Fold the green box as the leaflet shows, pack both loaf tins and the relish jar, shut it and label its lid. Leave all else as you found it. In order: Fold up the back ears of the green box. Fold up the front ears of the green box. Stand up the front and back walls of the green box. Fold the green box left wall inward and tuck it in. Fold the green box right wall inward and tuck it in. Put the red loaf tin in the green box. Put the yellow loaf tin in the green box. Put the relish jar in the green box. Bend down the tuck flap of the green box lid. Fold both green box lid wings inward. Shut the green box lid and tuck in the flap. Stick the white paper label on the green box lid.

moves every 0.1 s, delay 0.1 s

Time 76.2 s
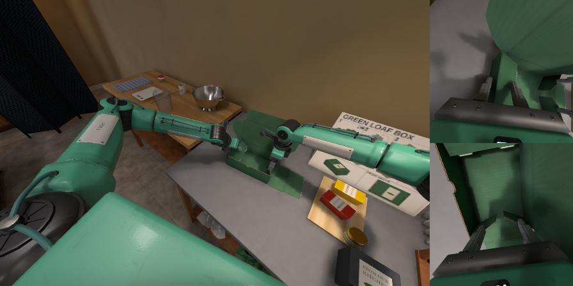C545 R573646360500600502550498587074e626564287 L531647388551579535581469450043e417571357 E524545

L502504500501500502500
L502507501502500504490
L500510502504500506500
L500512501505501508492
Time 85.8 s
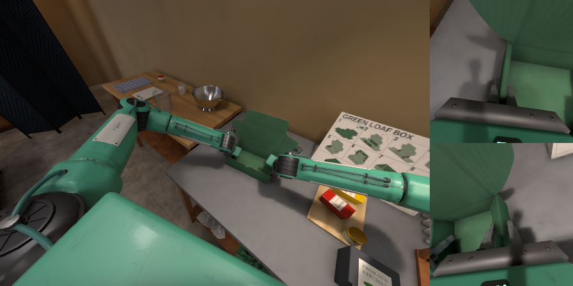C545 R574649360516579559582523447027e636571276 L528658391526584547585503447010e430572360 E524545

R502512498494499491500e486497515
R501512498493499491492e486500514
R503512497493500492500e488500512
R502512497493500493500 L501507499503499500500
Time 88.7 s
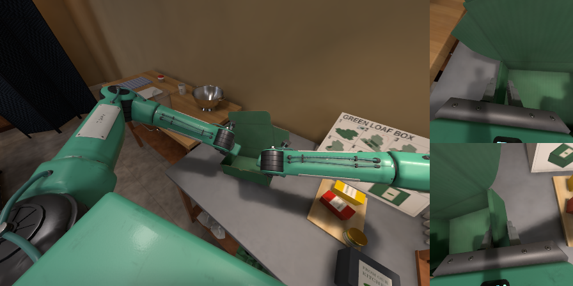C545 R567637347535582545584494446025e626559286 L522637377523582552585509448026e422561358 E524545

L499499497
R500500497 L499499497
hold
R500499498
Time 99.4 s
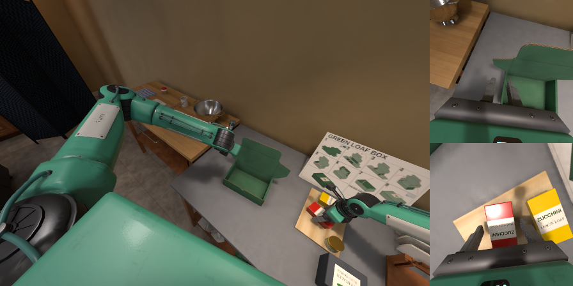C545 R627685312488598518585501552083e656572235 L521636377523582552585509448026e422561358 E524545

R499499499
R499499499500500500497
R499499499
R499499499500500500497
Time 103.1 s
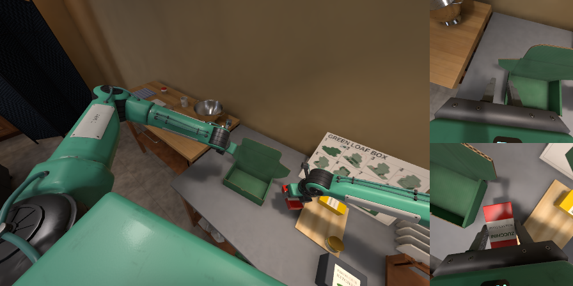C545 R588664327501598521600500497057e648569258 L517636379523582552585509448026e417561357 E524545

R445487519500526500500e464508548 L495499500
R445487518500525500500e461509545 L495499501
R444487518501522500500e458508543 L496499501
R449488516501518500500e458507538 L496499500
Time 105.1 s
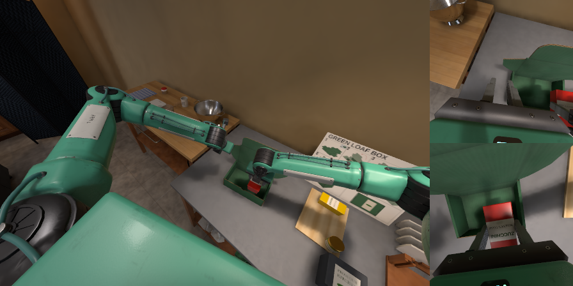C545 R555661346511598517584500446057e622577288 L515636380523582552585509448026e415560356 E524545

R512544509e491523500 L501499499
R506543501e492523498
R504538497e492522498
R502531497501500500500e493520497
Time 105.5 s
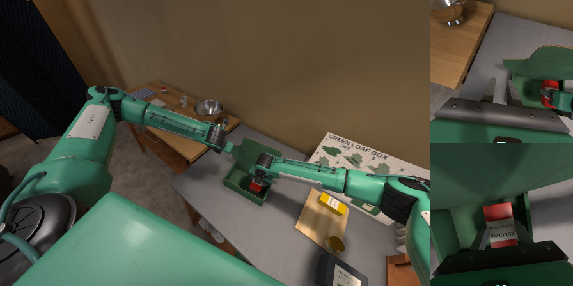C545 R561679352511598517584500446057e618586287 L514637380523582552585509448026e415560356 E524545

R502520498e494513499
R501509498
hold
hold
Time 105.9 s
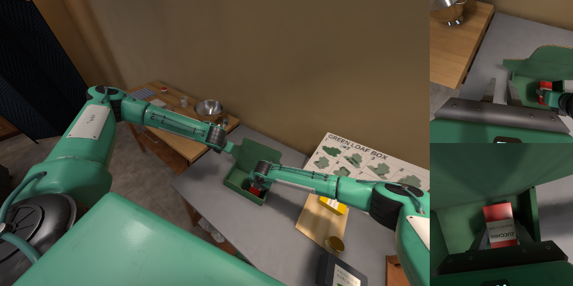C545 R561688352511598518584500446057e616591287 L515637380523582552585509448026e415560356 E524545

hold
R500502498500500500509
hold
hold
hold
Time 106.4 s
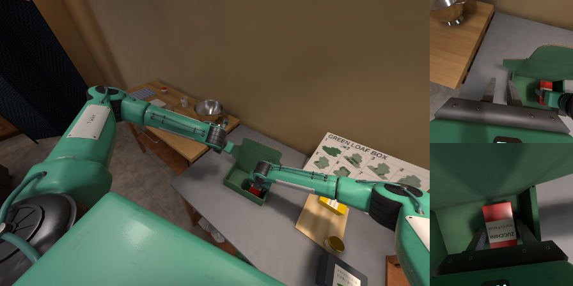C545 R561689351512598518584500446066e616592287 L515637380523582552585509448026e415560356 E524545

R499488499
R496470499
R494453495500499501505e510475502
R495444488500498500500e516467499
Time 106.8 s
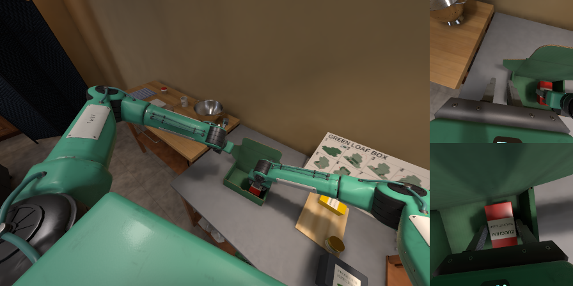C545 R561684351511598518584500446066e617589287 L515637380523582552585509448026e415560356 E524545

R512454483500495500503
R537478479500489500500
R557496478499482500500e543486462
R564501478499477500500e542485458
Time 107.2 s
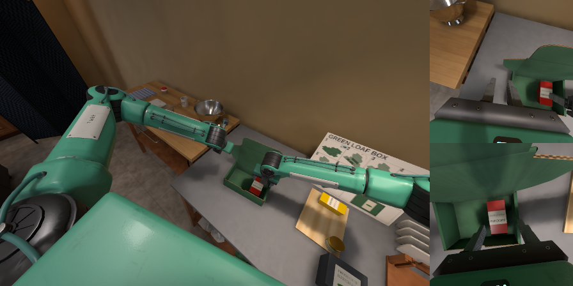C545 R566666346510598519589500454072e629578281 L515637380523582552585509448026e415560356 E524545

R564498480500474500504e538482457
R563495481500473500500
R562492483500472500500
R562491484500471500500
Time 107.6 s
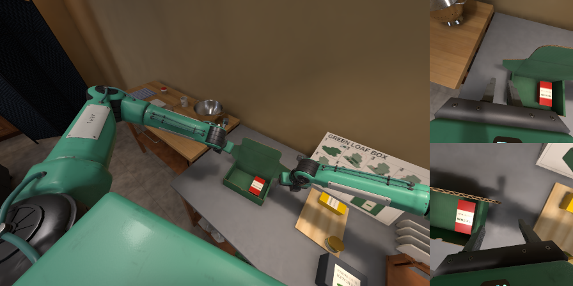C545 R592666338502598521599500488076e645571263 L514636380523582552585509448026e414560356 E524545

R563490485500471500503e520485461
R563490486500470500500
R563490488500469500500
R563493489500468499500
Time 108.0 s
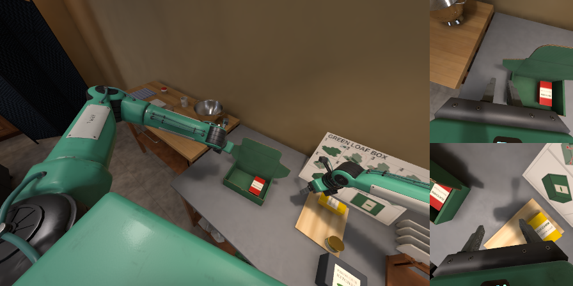C545 R618662332493598520596501529079e654565245 L514636380523582552585509448026e414560356 E524545

R564496491501469499504e505503483
R564501492501472500500e502506491
R550502495500480500500
R524502497500490499500
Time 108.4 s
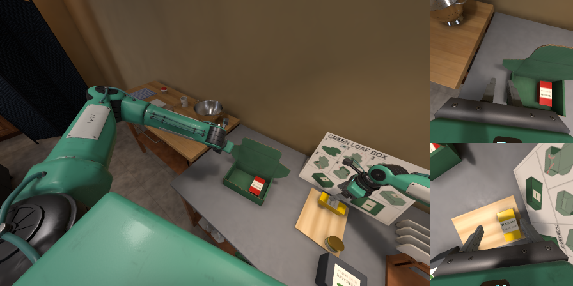C545 R645661328485598516575501566083e657566236 L514636380523582552585509448026e414560356 E524545

hold
R498498499
hold
hold
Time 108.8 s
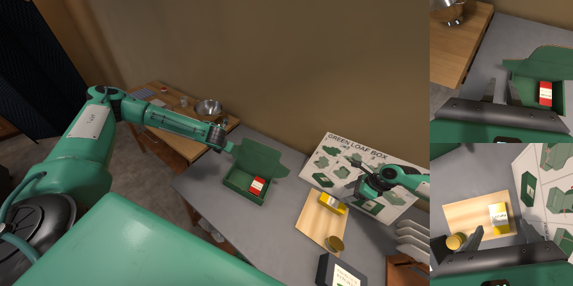C545 R651662327484598514569500573083e657567235 L514636380523582552585509448026e414560356 E524545

hold
R499499500
R498499500
hold
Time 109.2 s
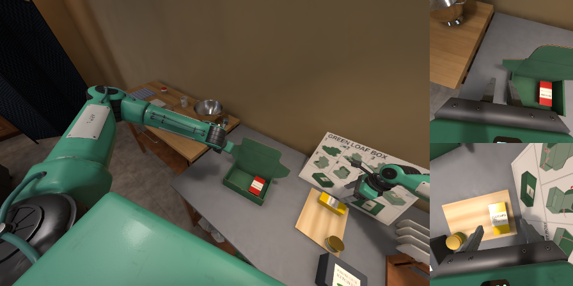C545 R651662327485598514569500573083e657567236 L514636380523582552585509448026e414560356 E524545

hold
hold
R496521497
R493543495500499500500
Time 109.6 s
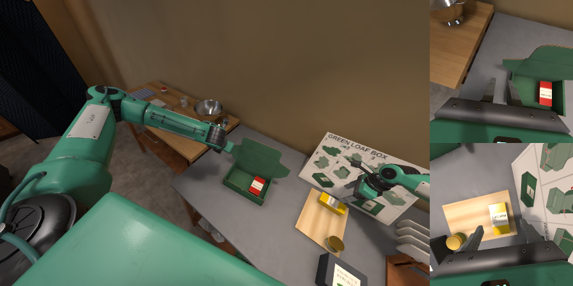C545 R651662328485598515569500573083e657567236 L514636380523582552585509448026e414560356 E524545

R493550494e492524515
R495540497500499500500e492519514
R496531498e493517513
R497524499
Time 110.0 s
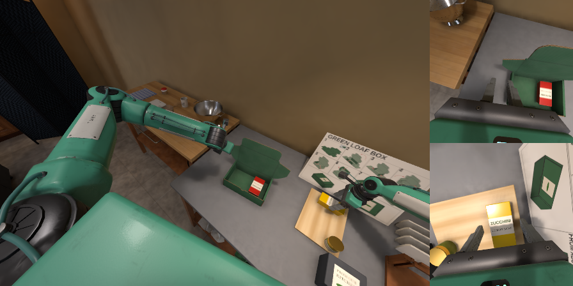C545 R649682326484598514568501574083e654576240 L514637380523582552585509448026e414560356 E524545

R499512500
hold
hold
R499499499500500500497
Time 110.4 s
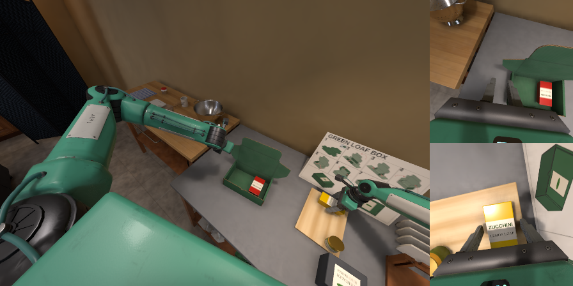C545 R649686326484598514568501574083e653579242 L514636380523582552585509448026e414560356 E524545

hold
R499499499500500500497
R499499499
R499499499500500500497
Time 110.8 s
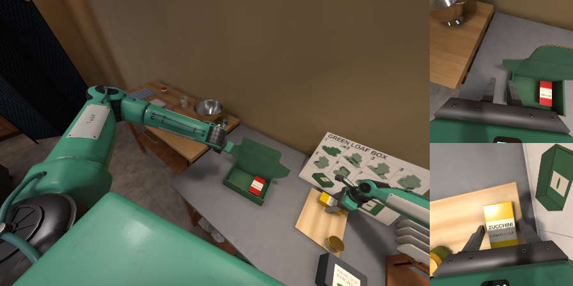C545 R649686326484598514568501574077e653579242 L514636380523582552585509448026e414560356 E524545

hold
R499499499500500500497
hold
R499499499500500499497
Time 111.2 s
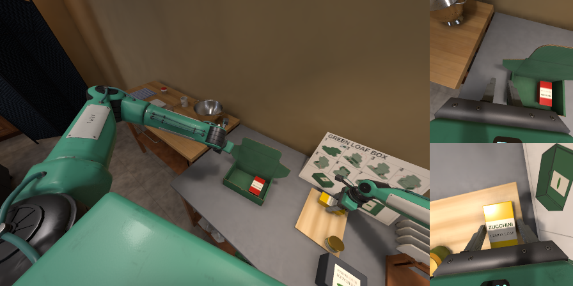C545 R649687326484598514568501574071e653579242 L514636380523582552585509448026e414560356 E524545

hold
R499498500501500500497
hold
R499499499500500500497
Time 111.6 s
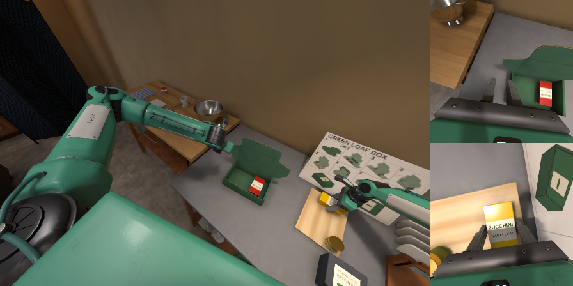C545 R649686326484598514568500574065e653579242 L514636380523582552585509448026e414560356 E524545

hold
R499499499500500500497
hold
R499499499500500500497
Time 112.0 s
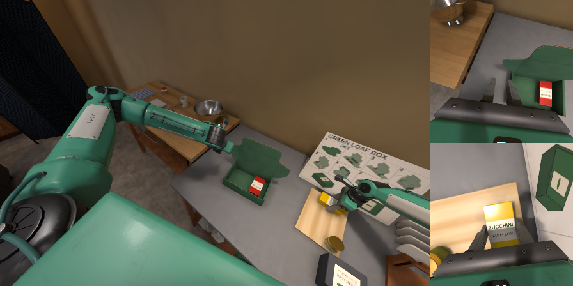C545 R649687326484598514568500574059e653579242 L514636380523582552585509448026e414560356 E524545

hold
R499499499500500500497
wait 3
R498479499 L496499500
R494461498500501500500 L494499501
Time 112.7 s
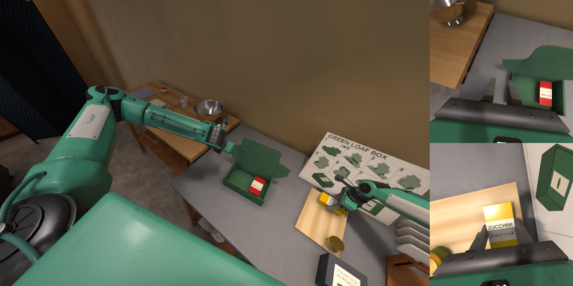C545 R649686326484598514568501574057e653579242 L514636380523582552585509448026e414560356 E524545

R478456496500503500500e508474488 L492499502
R459466492500507500500e505478494 L492499502e496498500
R444476492500511500500e502484499 L491499502e496497500
R437483494500514500500e499489507 L492499502
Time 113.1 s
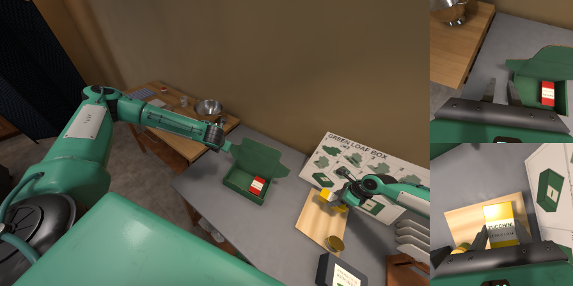C545 R637671324485598515573500569057e656570237 L512636382523582552585509448026e412560356 E524545

R435488498499517500500 L492501502
R436488503499520500500 L493500503
R436488509500522500500 L492499503
R437489513500523501500e485504538 L492499502
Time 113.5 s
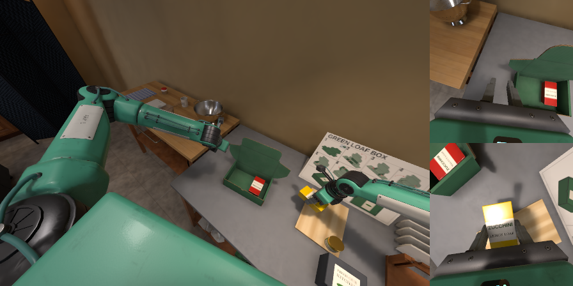C545 R611666325490598518588500548057e655567241 L509637383523582552585509448026e409560355 E524545

R437490518500524501500e480505545 L493499501
R439490522500524501500e475506549 L493499502
R441490525500524500500 L493499502
R442491526500525500500 L493499502
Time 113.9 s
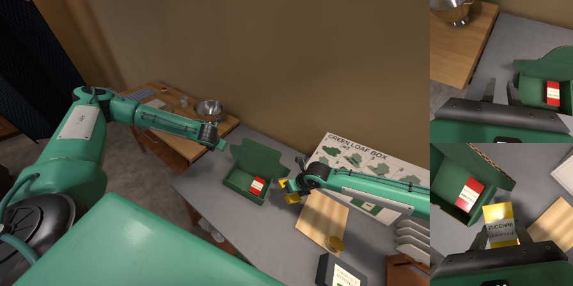C545 R586662333496598521599500516057e648568259 L506637384523582552585509448026e407559353 E524545

R441491528500527501500e460511551 L493499502
R442492526500527501500e456509549 L493499502
R441492524500527500500 L493499501
R439492521500527500500 L494499501
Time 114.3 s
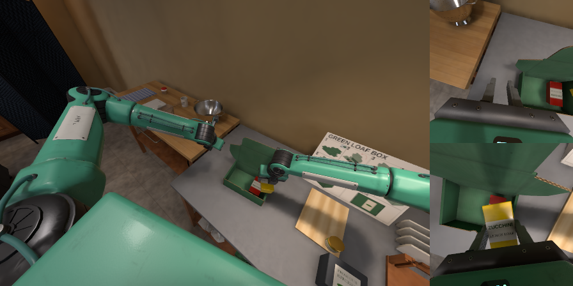C545 R562659345504598520598500478057e632572279 L503636385523582552585509448026e404559352 E524545

R438493516501525500500 L494499501
R442494509501520500500e448510532 L494499501
R463495503501511500500e467503519
R486497500 L499498499
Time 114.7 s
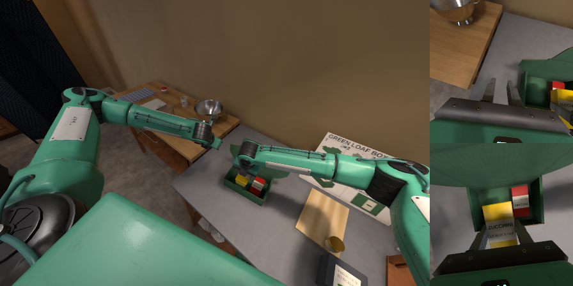C545 R537657351511598518585500448057e611577295 L501637386523582552585509448026e402559350 E524545

R502499498500501501500
hold
hold
L500499499
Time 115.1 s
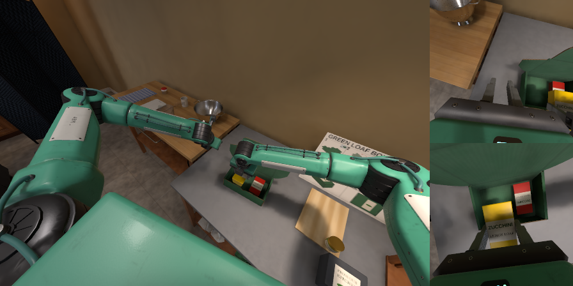C545 R536657351511598518584501446057e607578297 L501637386523582552585509448026e401559351 E524545

hold
R505506507
R517519522
R522531529
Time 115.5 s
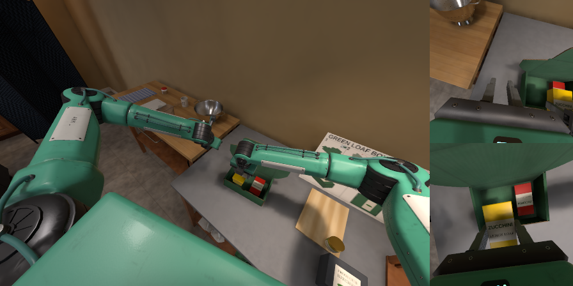C545 R538659354511598518584500446057e608578297 L501637386523582552585509448026e402559351 E524545

R519537523e490519500
R512540513e489519500
R506540504
R502536499
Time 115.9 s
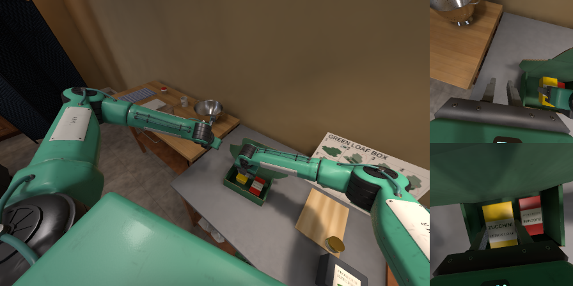C545 R544675362511598517584500446057e604586296 L501637386523582552585509448026e402559350 E524545

R502532497
R506524496
R510516493
R510508493
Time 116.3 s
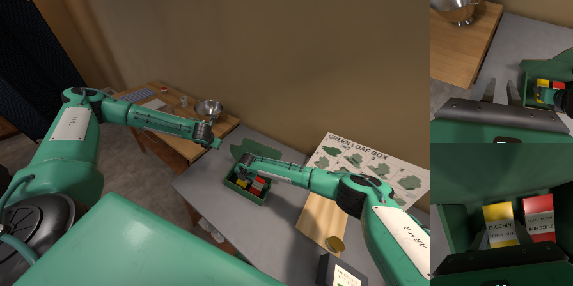C545 R546688361511598517584500446057e601594295 L501637386523582552585509448026e402559350 E524545

hold
R502501497
hold
hold
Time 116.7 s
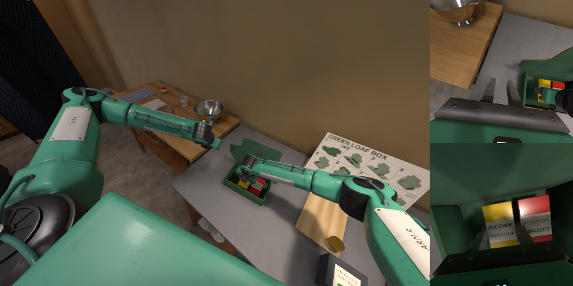C545 R547689360511598518584500447057e603595293 L501637386523582552585509448026e402559351 E524545

R501501498500500500509
hold
hold
R500499499
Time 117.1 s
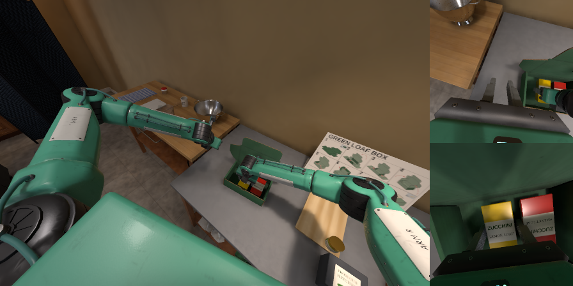C545 R548689360511598517584500447066e603595293 L501637386523582552585509448026e402559350 E524545

R498489499e500492503
R496470498e504481506
R495452494501500500505
R496443485500499500500
